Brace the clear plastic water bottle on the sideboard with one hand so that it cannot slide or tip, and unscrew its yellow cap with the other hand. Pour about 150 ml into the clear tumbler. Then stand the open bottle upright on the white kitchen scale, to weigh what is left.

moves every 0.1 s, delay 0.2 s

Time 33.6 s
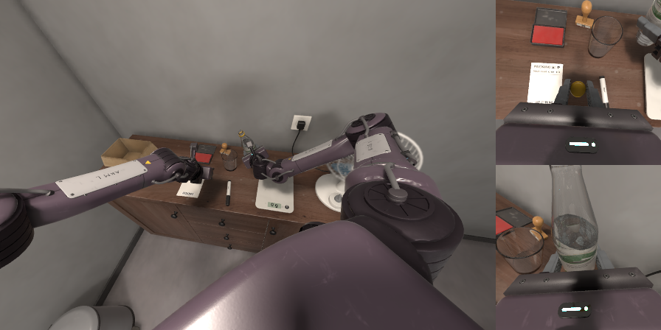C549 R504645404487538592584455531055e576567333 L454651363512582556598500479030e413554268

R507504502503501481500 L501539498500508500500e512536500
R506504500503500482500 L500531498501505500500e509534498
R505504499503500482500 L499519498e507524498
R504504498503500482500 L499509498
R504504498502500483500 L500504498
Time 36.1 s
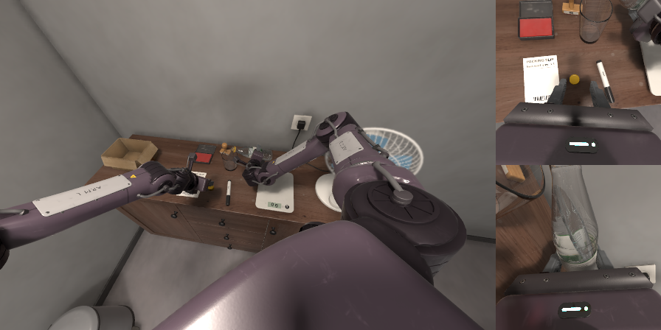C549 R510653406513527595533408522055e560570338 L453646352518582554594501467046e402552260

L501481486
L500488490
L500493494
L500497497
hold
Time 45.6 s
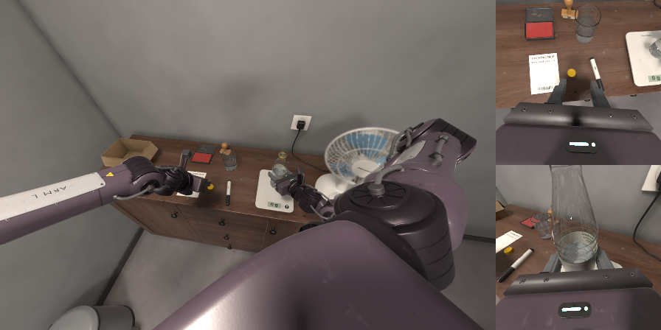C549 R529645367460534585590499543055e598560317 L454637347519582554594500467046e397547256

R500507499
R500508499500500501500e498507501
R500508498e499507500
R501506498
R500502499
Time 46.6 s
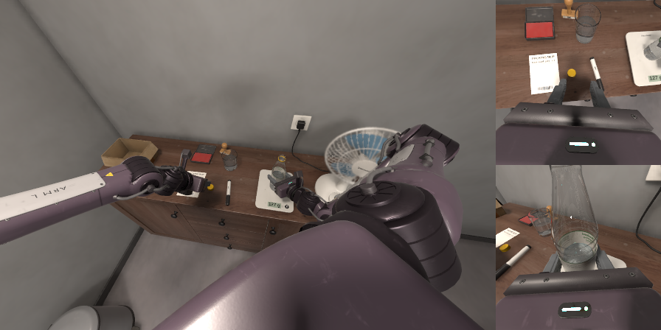C549 R529650367459534585590500543055e596565318 L454637347519582554594500467046e397547256

hold
hold
hold
hold
hold
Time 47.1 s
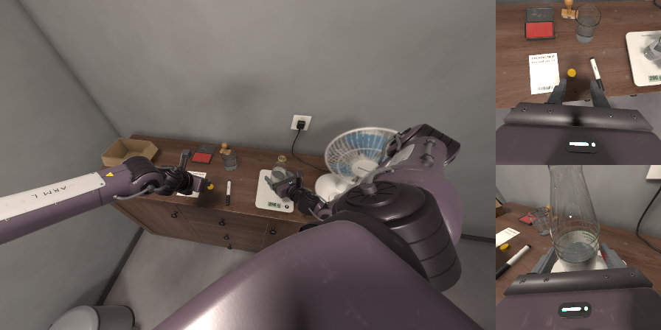C549 R529650367459534585590501543085e596565318 L454637347519582554594500467046e397547256

R500499498501500500515
R501497496
R502496494
R505493489
R507490484
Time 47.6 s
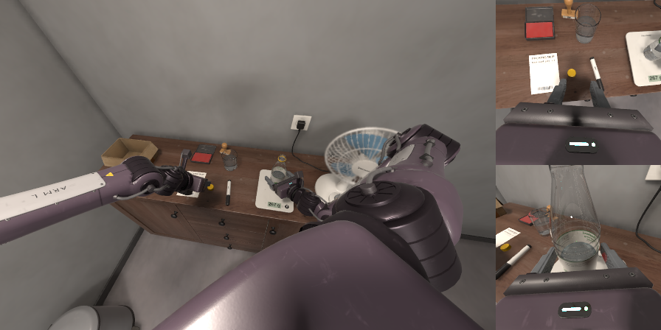C549 R530650366459534585590500543094e596564318 L454637347519582554594500467046e397547256

R510486478
R511483474500500500500
R513478471
R513474471
R512474474
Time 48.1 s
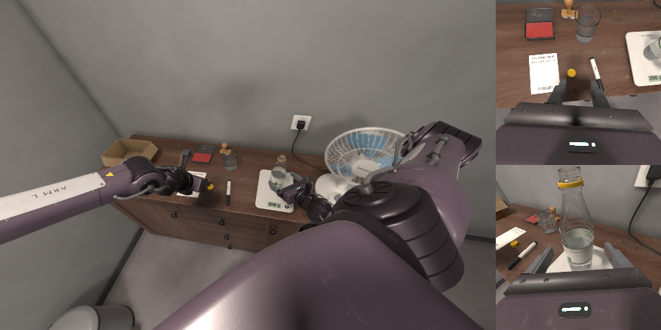C549 R536642354460534585590500543100e601558314 L454637347519582554594500467046e397547256

R510477478
R506483485
R503490490
R502495495
R501498498
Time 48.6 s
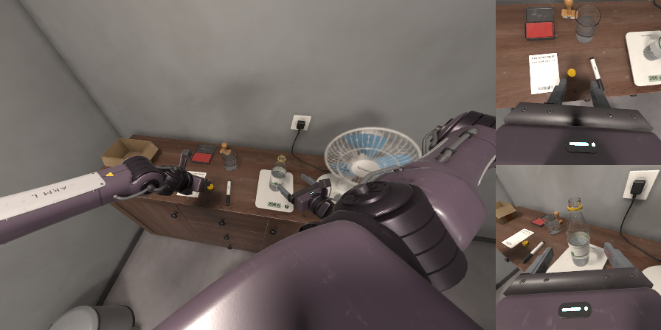C549 R540631344459534585590500543100e604550310 L454637347519582554594500467046e397547257

hold
hold
hold
hold
hold
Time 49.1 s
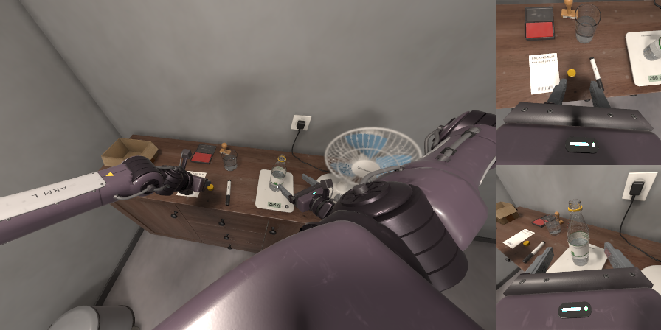C549 R541631344459534585590500543100e605550309 L454637347519582554594500467046e397547257

hold
hold
hold
hold
hold
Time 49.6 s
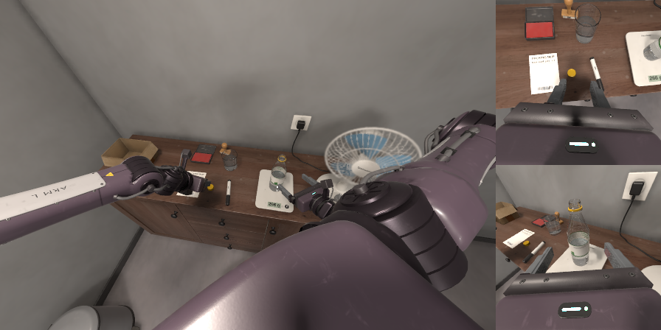C549 R541631344459534585590500543100e605550309 L454637347519582554594500467046e397547257

hold
hold
hold
hold
hold
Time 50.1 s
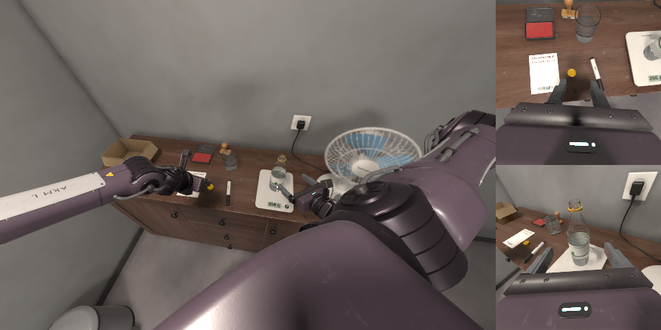C549 R541631344459534585590500543100e605550309 L454637347519582554594500467046e397547256

done
